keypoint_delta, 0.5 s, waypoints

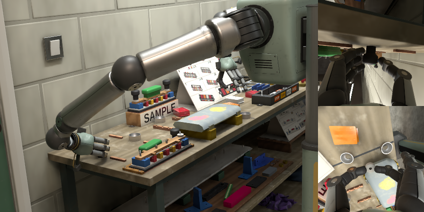R 290 462 2051, 9 99 -13, 59 -15 -79, 16, tips 0 -19 129, 23 77 145, 0 15 130, -23 77 145. L -256 548 1594, 41 45 79, -89 1 46, 41, tips 0 27 145, 23 -23 146, 0 -32 147, -23 -22 145. Base. Camera 585, -2 25 97, 100 6 0

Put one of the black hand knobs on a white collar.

R500500500509498488491502512t500504497i500500500m500492495r500500500 L506480511483535485502535474t500508500i500491501m500497500r500489502 B500500500
